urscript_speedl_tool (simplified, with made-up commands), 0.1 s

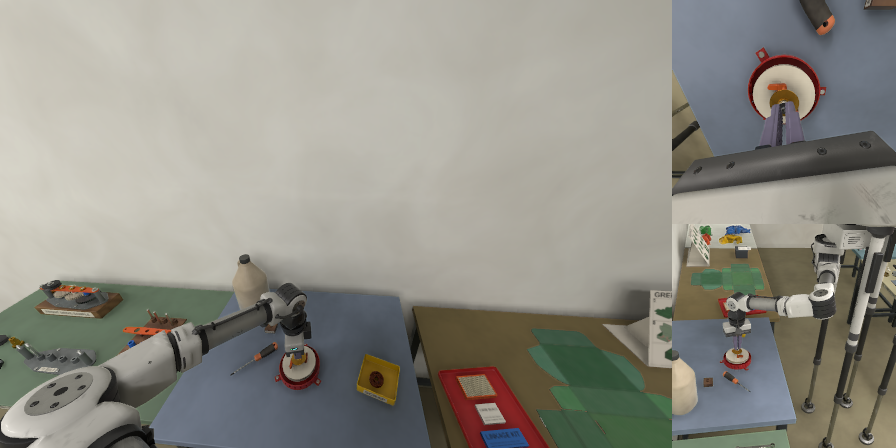R -114 664 397, 0 100 0, -15 0 99, 7. Base. Camera 751, 0 49 87, 100 0 0

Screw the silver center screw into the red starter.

speedl(in_tool([0.000, 0.000, 0.000, 0.00, 0.00, 2.11]), a=5)
rq_move(254)
set_base([0.000, 0.000, 0.00])
